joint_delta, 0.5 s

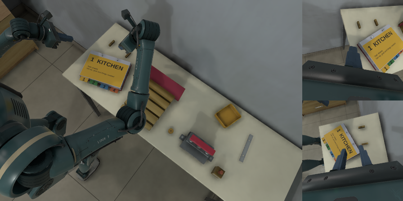R joints 62 22 -32 75 -104 102 -52, 563 -120 1019, 3 54 -84, 100 -2 2, 34. L joints 18 28 -23 125 -149 81 12, 481 139 923, 62 -33 -71, -46 -89 1, 0. Torso joints 396. Base. Camera 184 -458 1755, 30 14 -94, 57 -82 6

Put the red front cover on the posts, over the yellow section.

R533633471404590510362500 L500500500499500499500501 B500500500
